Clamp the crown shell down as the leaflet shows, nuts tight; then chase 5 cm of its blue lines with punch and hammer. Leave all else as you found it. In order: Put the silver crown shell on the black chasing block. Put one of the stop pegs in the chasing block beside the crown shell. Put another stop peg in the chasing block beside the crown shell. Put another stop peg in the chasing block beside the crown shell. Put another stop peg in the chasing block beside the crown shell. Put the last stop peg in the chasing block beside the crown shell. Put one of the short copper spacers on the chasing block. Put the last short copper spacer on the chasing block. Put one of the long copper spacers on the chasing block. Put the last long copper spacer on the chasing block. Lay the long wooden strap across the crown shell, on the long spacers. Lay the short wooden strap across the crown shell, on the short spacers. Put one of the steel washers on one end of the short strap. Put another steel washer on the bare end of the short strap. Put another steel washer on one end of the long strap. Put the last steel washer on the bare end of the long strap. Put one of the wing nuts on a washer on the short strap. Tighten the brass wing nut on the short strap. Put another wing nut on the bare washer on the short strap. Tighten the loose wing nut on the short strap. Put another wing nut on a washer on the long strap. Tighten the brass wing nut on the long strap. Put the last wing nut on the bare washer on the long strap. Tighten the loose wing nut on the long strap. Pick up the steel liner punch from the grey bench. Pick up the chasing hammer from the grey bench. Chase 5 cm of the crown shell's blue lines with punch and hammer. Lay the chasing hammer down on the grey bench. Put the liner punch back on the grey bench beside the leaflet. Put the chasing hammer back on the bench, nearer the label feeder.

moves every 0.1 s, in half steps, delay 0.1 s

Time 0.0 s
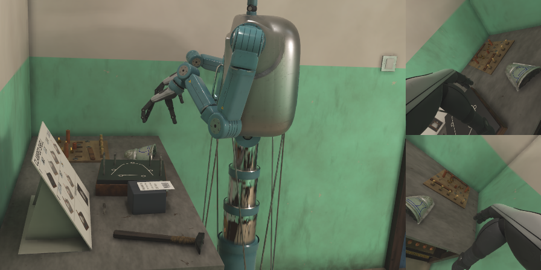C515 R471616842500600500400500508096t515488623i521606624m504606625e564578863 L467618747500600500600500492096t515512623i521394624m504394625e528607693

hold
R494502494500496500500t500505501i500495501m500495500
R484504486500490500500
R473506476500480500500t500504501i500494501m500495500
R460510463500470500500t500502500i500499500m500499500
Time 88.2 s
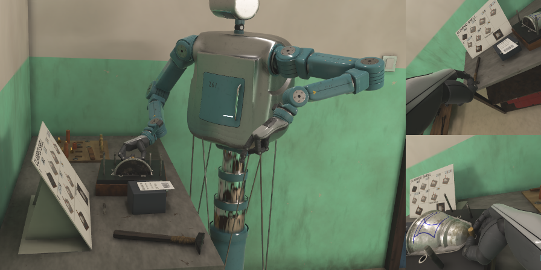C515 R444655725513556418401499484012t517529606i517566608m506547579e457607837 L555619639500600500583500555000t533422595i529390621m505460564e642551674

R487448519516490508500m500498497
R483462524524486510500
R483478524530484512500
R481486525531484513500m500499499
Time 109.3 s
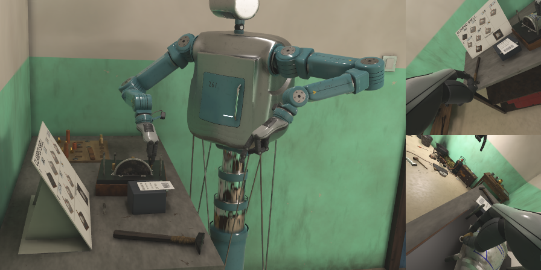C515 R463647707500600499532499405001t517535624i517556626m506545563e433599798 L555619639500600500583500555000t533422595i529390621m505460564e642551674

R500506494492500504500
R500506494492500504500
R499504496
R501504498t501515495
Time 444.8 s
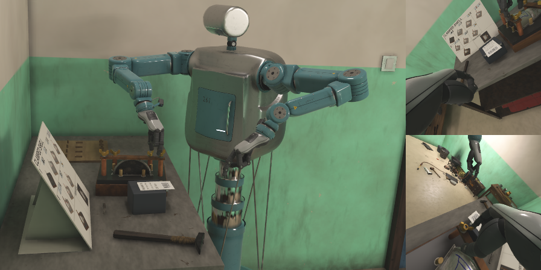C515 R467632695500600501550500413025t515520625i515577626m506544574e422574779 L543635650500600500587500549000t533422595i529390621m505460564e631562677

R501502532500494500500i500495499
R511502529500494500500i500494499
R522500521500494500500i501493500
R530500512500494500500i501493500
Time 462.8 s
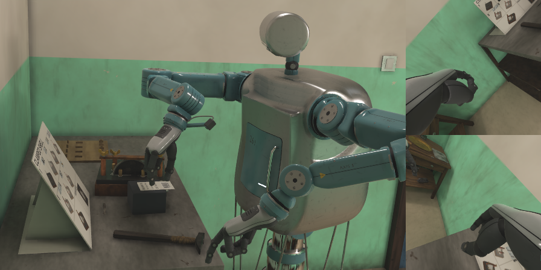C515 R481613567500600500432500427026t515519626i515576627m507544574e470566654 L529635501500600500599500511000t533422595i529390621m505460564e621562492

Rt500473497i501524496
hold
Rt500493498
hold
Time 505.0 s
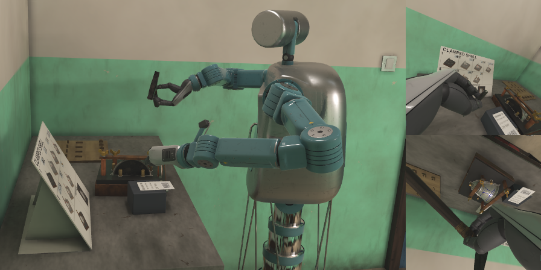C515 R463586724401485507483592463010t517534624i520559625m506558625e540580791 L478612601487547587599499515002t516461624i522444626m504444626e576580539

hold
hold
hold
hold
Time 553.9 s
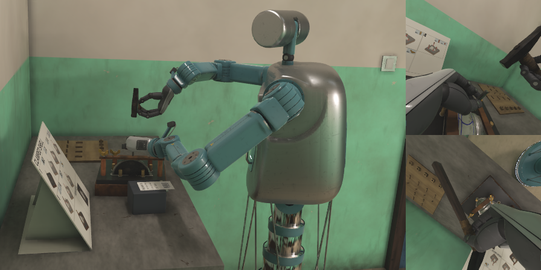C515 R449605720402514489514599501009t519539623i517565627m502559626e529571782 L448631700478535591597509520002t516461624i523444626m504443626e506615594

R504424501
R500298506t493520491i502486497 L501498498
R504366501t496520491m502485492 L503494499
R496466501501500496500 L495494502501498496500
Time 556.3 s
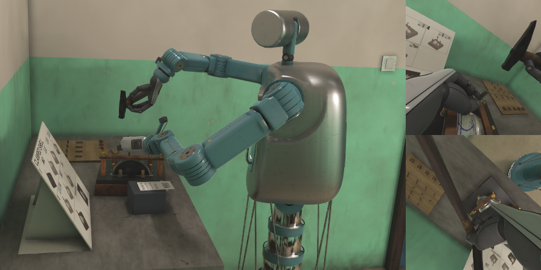C515 R440594719405527485527596504009t518546621i523571628m499569625e523565776 L444631700479536591597497524002t516461624i523444626m504443626e504612595

hold
R500502506498500499500
R499504515498502499500
R498506523
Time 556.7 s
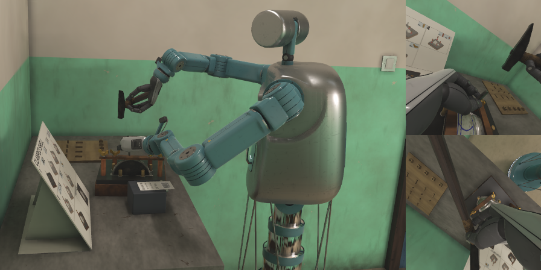C515 R440594720405527485527596503009t519546621i523572628m500568624e524565776 L444631700479536591597497524002t516461624i523444626m504443626e504612595

R498508531497502501500
R495518556493506502500
R493528582491510501500
R493534599491510501500
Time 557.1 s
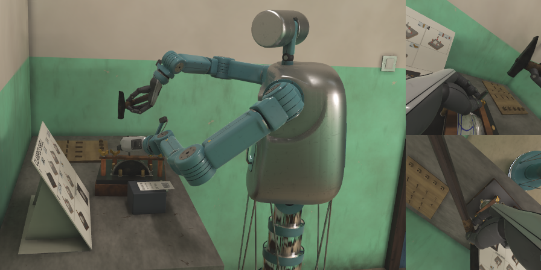C515 R439598730404527488527596499009t519546621i523572628m500568624e527567780 L444631699479536591597497524002t516461624i523444626m504443626e504612595

R492534601491510501500
R492540597491510501500
R491550592489510500500
R493566582489512500500e527524520
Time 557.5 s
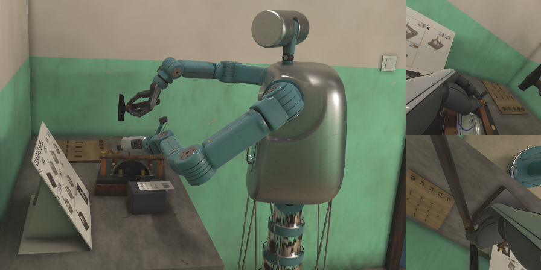C515 R437606751404526493526596490009t520546621i523572628m500568624e536572788 L444631700479536591597497524002t516461624i523444626m504443626e504612595

R491578569491512501500e519526511 Le494494498
R491592550491510501500
R493600533491510501500m501496498
R495606521492510499500
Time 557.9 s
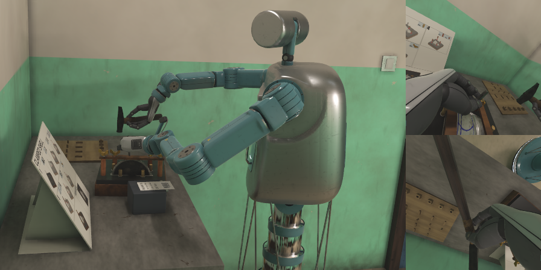C515 R434624765403525499524595481008t520546621i523572628m500568624e540579791 L444631700479536591597497524002t516461624i523444626m504443626e503611595

R493606513494508500500m501496498
R493604508494506500500m501496498
R496594505496504501500
R499568504
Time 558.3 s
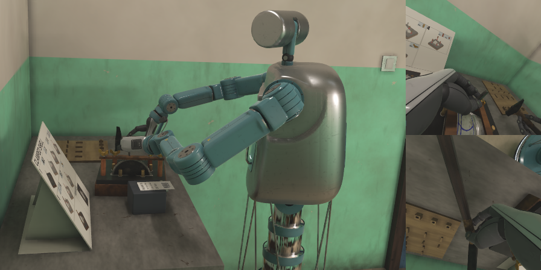C515 R433646768403525503523594475008t520546621i523572628m500567623e539589788 L444631700479536591597497524002t516461624i523444626m504443626e503611595

R500542500
R499524497
R501516498500502500500
hold
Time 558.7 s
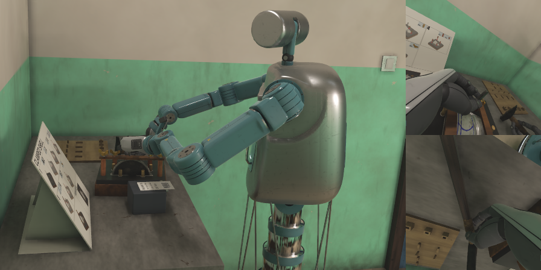C515 R433655768403525504523594475008t520546621i523572628m500567623e538594785 L444631700479536591597497524002t516461624i523444626m504443626e503611595

hold
hold
R500502500501500503500
R501508498504500506500
R503512499506502508500
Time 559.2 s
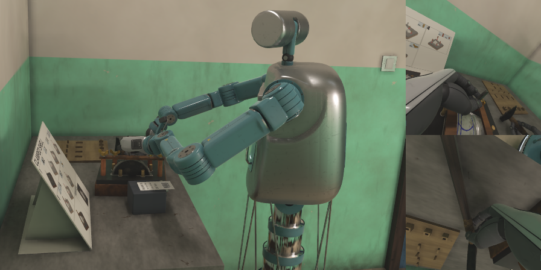C515 R433656768403524504522594475008t520546621i523572628m500566623e538595784 L444631700479536591597497524002t516461624i523444626m504443626e503611595

R501512498505502510500
R501510498505500510500
R501508496504500506500
R501504498
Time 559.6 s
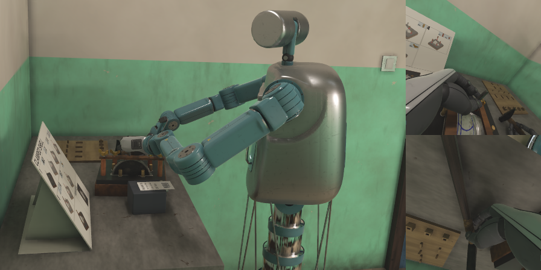C515 R433658768402518506516596479008t520546621i523572628m500566623e539598784 L444631700479536591597497524002t516461624i523444626m504443626e503611595

hold
R500504500
R500506500
R500498500 L500500500
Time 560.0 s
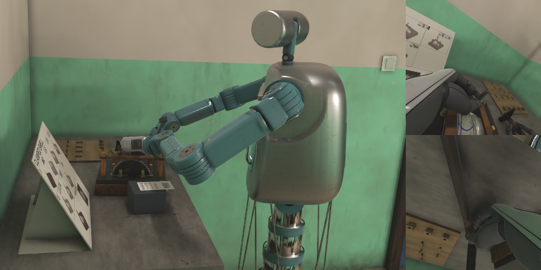C515 R433659768402517506515597480008t520546621i523572628m500566623e539599783 L444631700479536591597497524002t516461624i523444626m504443626e503611595

R500498500500500500500
hold
hold
hold
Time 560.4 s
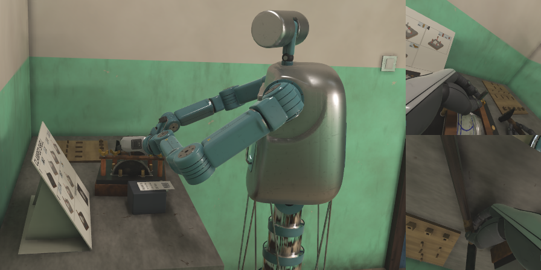C515 R433659768402517506515597480008t521546621i523571628m500566623e539599783 L444631700479536591597497524002t516461624i523444626m504443626e503611595

hold
R502502501499500502500
R502504501497500503500
hold
hold
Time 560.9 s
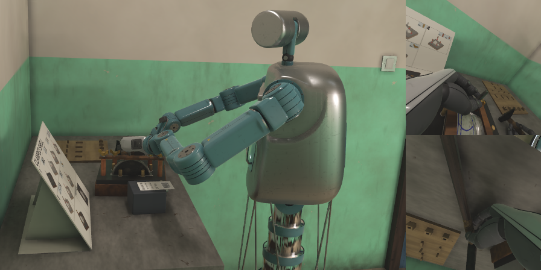C515 R433659768401515506514597479008t520546621i523571628m500566623e540599784 L444631699479536591597497524002t516461624i523444626m504443626e503611595

Rm499508500
Ri500489498m499509499
Ri501490498m499509499
Rm499510500
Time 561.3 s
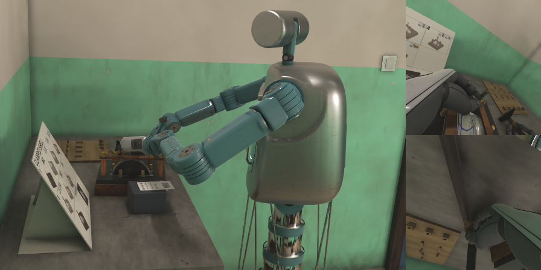C515 R433659768401515506514597479011t520546621i524571628m500572622e540599784 L444631699479536591597497524002t516461624i523444626m504443626e503611595

R500504500m499510500
Ri500490498m498512501
Rt501511495m498512500
hold
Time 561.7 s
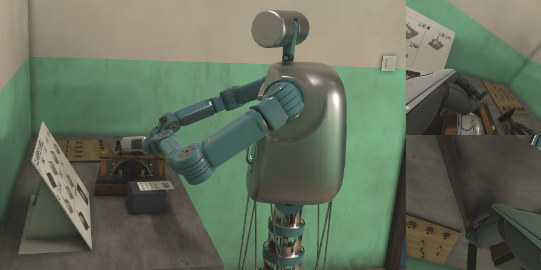C515 R433658768401515506513597478014t521547621i526573628m499579622e540599784 L444631699479536591597497524002t516461624i523444626m504443626e503611595

hold
hold
Ri501504500m506495503
Rt500510495i501506500m506493503
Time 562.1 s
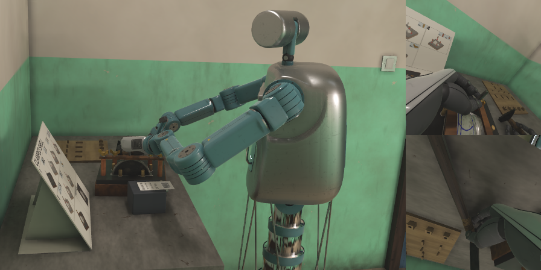C515 R433658768401515506514597478015t521548620i528573628m498583623e540599784 L444631700479536591597497524002t516461624i523444626m504443626e503611595

Ri501507500m506493503
Rt500510495i500503500m504496501
Ri500498500m501501500
hold
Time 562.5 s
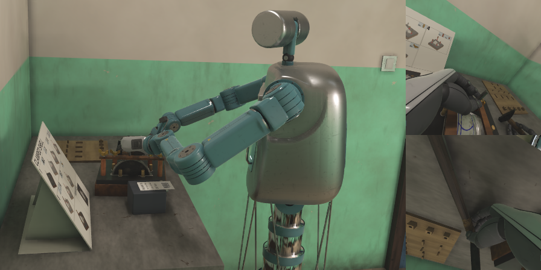C515 R433658768401515506513597479015t520548620i528580628m505576626e540599784 L444631699479536591597497524002t516461624i523444626m504443626e503611595

Ri500497500m499502499
hold
hold
R501510498501506498500
R499510497501512496500
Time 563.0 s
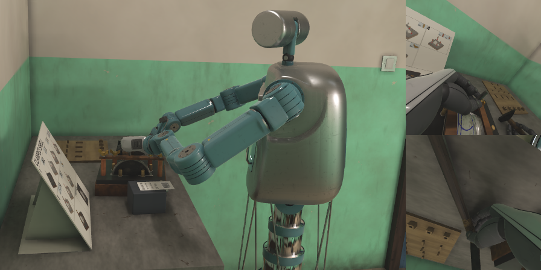C515 R433658768401515507513597479014t520548620i528576628m505578625e540599784 L444631699479536591597497524002t516461624i523444626m504443626e503611595

R497510497501520492500
R496510499501528490500
R494510498501532490500
R494510498501534490500
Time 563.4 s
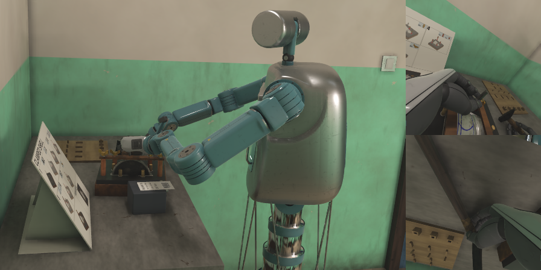C515 R432658769404519522514597478014t520548620i528576628m505579625e538601781 L444631699479536591597497524002t516461624i523444626m504443626e503611595

R497508497501534490500
R497508497501534490500
R497510497503534491500
R497510497503534491500
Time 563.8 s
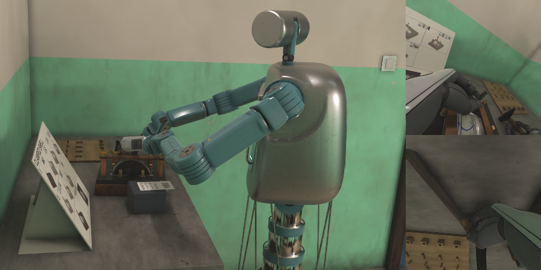C515 R431658769414524545514596476014t519548620i528576628m505579625e532602774 L444631699479536591597497524002t516461624i523444626m504443626e503611595

R499508497501534492500
R499510497501530492500
R501510498501524492500i499499500
R501508498500518494500
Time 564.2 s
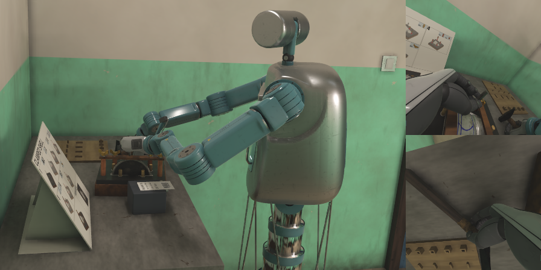C515 R431658769427527562514596475015t519548620i528576628m505579625e525602764 L444631699479536591597497524002t516461624i523444626m504443626e503611595

hold
hold
Ri500498500
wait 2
Ri494489498m499491501
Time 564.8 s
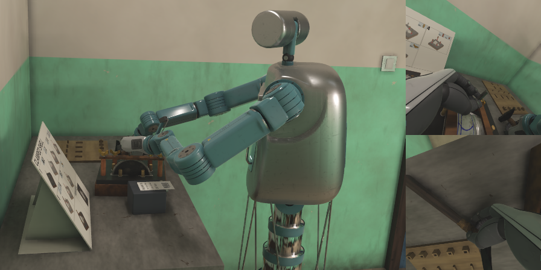C515 R431658769431528566514596474014t519548620i528576628m505579625e523601761 L444631699479536591597497524002t516461624i523444626m504443626e503611595

Ri493486498m499488499
Ri495487498m500488498
Ri498490498m500486495
Rm500485494
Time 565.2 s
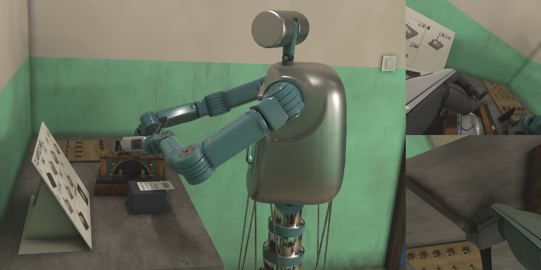C515 R431659769431528567514595474011t518546621i522572627m504571626e523601760 L444631699479536591597497524002t516461624i523444626m504443626e503611595

Rt502513494i500492498
Ri500494499m501486494
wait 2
Rt498500500i498486496m501497499
Rt499510495i498478493m501493498
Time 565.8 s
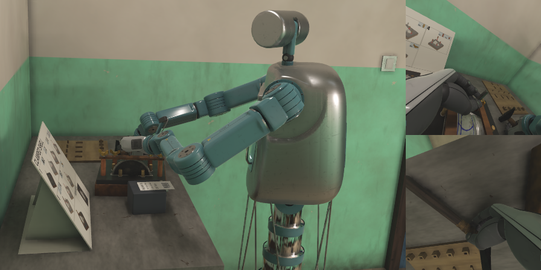C515 R431659770431528567514596474011t518545621i523571627m503570625e523601760 L444631699479536591597497524002t516461624i523444626m504443626e503611595

Rt501521490i498473491m501489497
Rt503524487i498477492m501492497
Rt503525487i498479493
hold
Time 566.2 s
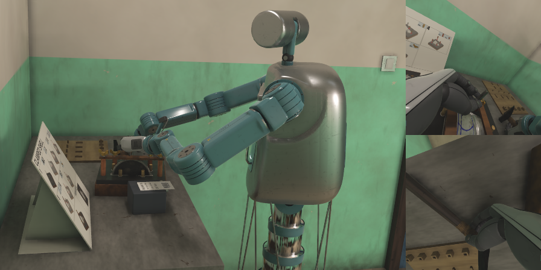C515 R431660769431529567514595474011t516541623i522567626m504567625e523602760 L444631700479536591597497524002t516461624i523444626m504443626e503611595

hold
hold
hold
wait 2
R498500499t505524488i499484495
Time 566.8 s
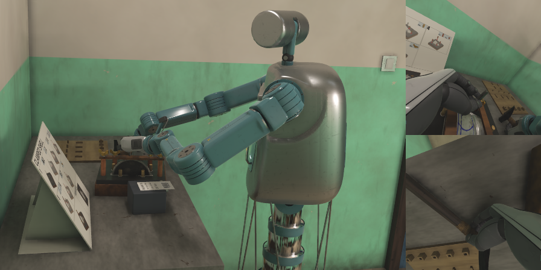C515 R431660770431529567514595474011t517542622i521567626m504568625e523602760 L444631700479536591597497524002t516461624i523444626m504443626e503611595

hold
Ri499483495
hold
Rt503523488
hold
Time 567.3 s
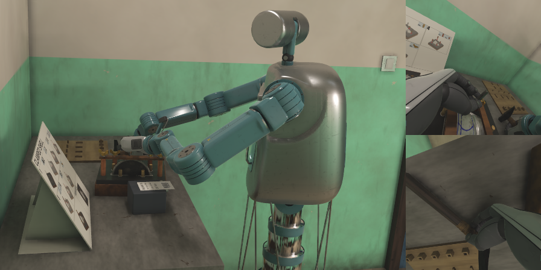C515 R431660769431529567515595474011t517543622i521569626m504568625e523602760 L444631700479536591597497524002t516461624i523444626m504443626e503611595

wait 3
R502480501499496502500
R502458501499492502500
R501432498497488503500
R502414494495484502500
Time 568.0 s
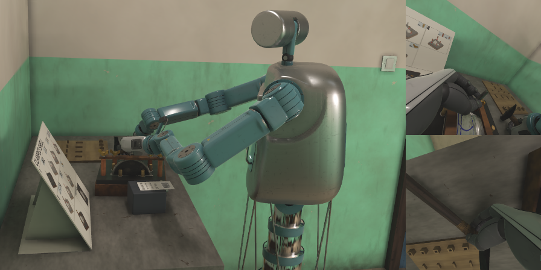C515 R431654769428529564515595474011t517543622i521569626m504569625e524600764 L444631700479536591597497524002t516461624i523444626m504443626e503611595

R504402489495480502500
R504400482495480502500
R504398476494482504500
R506400470496482505500
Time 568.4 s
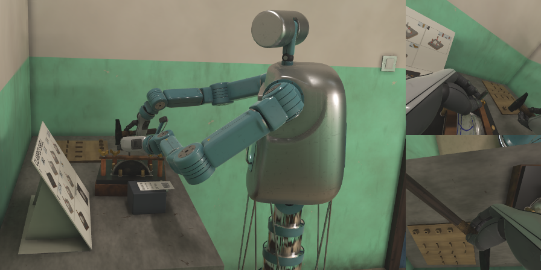C515 R432634766420530552517595472011t517543622i522569626m504569625e527594774 L444631700479536591597497524002t516461624i523444626m504443626e503611595

R507402462497482503500
R507404456495484502500
R507408449495484502500
R509416444497484503500
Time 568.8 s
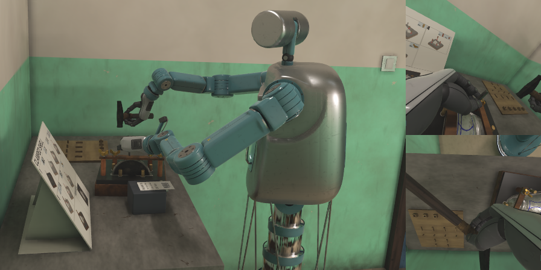C515 R433614757413529541518594472011t517543622i522569626m504569625e528586778 L444631700479536591597497524002t516461624i523444626m504443626e503611595

R512424434497482503500
R513432426495482502500
R514444418494480504500 L500496500
R515454414494480504500 L499492502
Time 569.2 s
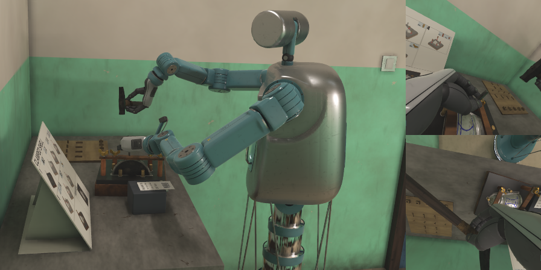C515 R436599742408529528521594471011t517543622i522569626m504569625e525580777 L444631700479536591597497524002t516461624i523444626m504443626e503611595

R516470412495480502500 L499492502499500497500
R516480419495480502500 L500496500497502497500
R512490434495484502500 L501504498
R508494454495490502500 L501506496498500499500
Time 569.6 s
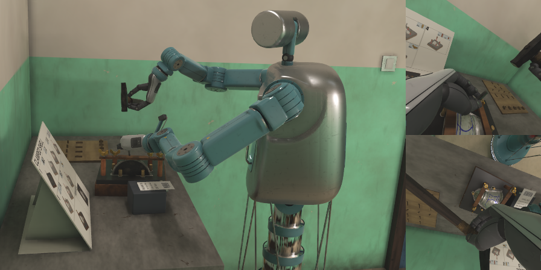C515 R439593726405527515522593471011t517543622i522569626m504569625e522578772 L444630700480537590597496524002t516461624i523444626m504443626e502610595

R504498476 L501506498
hold
hold
hold
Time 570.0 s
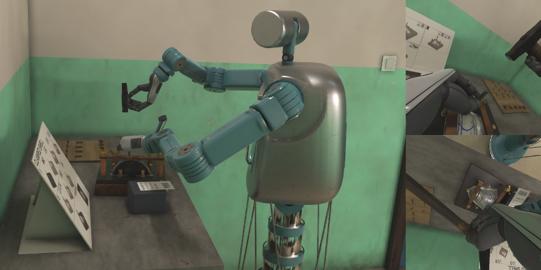C515 R440592719404527510523593470011t517543622i522569626m504569625e521579770 L444631699480538590597495524002t516461624i523444626m504443626e502610594

hold
hold
R502500501
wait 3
R496500499496496494500
R494498500493494489500
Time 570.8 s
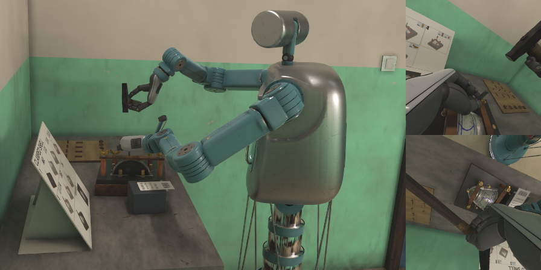C515 R440593720404527510523593470011t517543622i522569626m504569625e521579770 L444631699480538590597495524002t516461624i523444626m504443626e502610594

R494496498494496492500
R501520498
R518640496e526566517
R534722495
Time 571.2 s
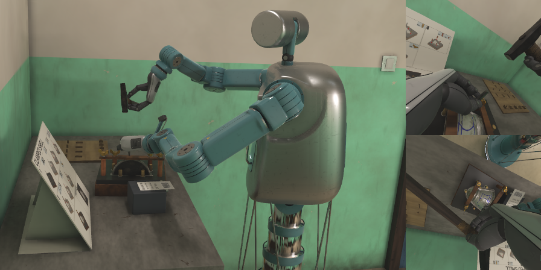C515 R439594719406532507529590468011t517543622i522569626m504569625e520579770 L444631699480538590597495524002t516461624i523444626m504443626e502610594

R511554500
R480334502
R475310500t494518490i500478494m500495498 L501494498
R492422497t495518490i499481495m500491497 L500492500501500498500
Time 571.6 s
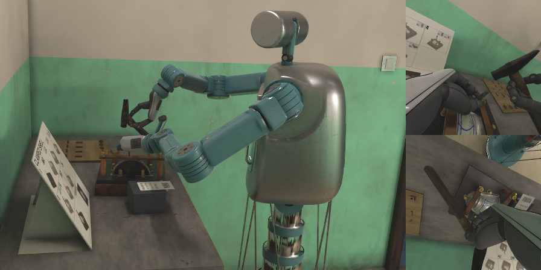C515 R440603720405532507528590468009t521546621i521572627m504568625e522583772 L444631700480538590597495524002t516461624i523444626m504443626e502610594

R493490502501500496500t495519490 L492494504500498494500
R489496502499500496500m501490496 L487500502502498488500
R488496498499500496500t500519490i500483495m501488495 L491504497
R486498497499498496500t504519490i500484496 L498504495
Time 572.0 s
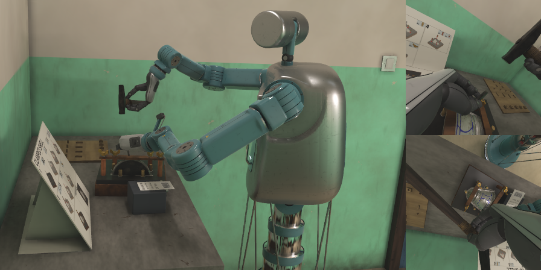C515 R438593720406534507531590468011t514545621i521570627m504571626e520577769 L442631700481539590596491525002t516461624i523444626m504443626e501608595

R486500497499498496500 L501504498
R487500500499498496500
hold
hold
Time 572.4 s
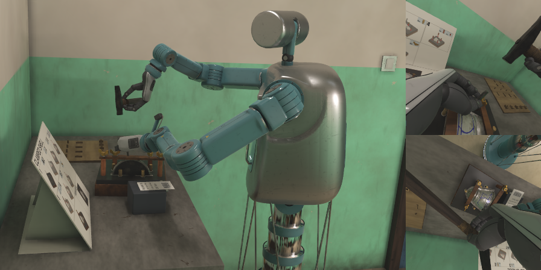C515 R435594719407538505534589469011t515545621i522570627m504572625e518576767 L442631699481538590596490525002t516461624i523444626m504443626e501609595

hold
R499496502491496501500
R501496504483490500500
R502498507480486502500
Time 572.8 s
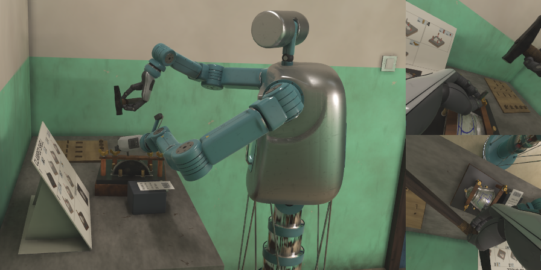C515 R435593719407538503535588467011t515545621i522570627m504572625e518576767 L442631699481538590596490525002t516461624i523444626m504443626e501609595

R500498506480486502500
R499498502487492500500
R504520499
R527638495
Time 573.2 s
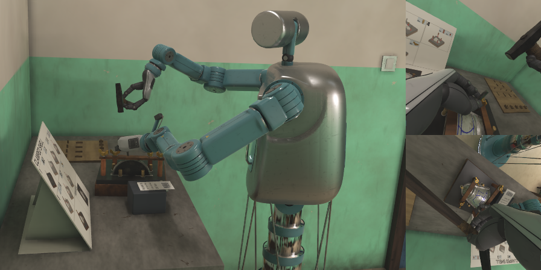C515 R435593720408537491538583459011t515545621i522570627m504571625e521579771 L442631699481539590596490525002t516461624i523444626m504443626e501609595

R544720494
R515554501
R471334503
R465310498t497517491i500485497m500492497 L501496498
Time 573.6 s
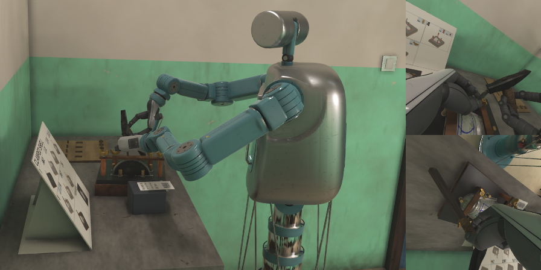C515 R440617720408538491538583459009t521545621i521572627m504567624e527592774 L442631700481539590596490525002t516461624i523444626m504443626e501609595

R489422496m500489496 L498494499499500497500
R492490504499500496500t499518491 L492496506499498491500
R486498504499498496500 L486500504500496487500
R484500499499498496500t500517491 L489506496
